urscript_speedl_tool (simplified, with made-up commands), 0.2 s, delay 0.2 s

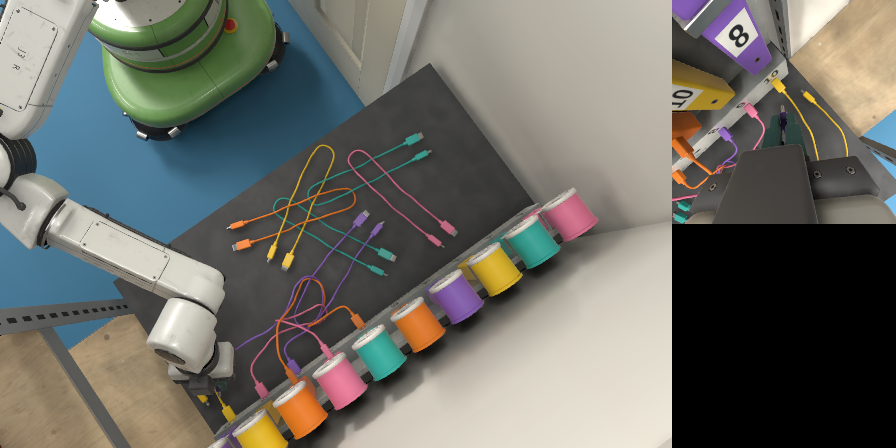R -201 1017 -171, 5 90 -44, -100 2 -6, 10. Base. Camera 1124, 0 100 10, 100 0 0

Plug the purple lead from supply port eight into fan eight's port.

speedl(in_tool([0.033, 0.032, -0.006, 0.31, 0.06, -0.64]), a=5)
rq_move(255)
set_base([0.000, 0.000, 0.00])
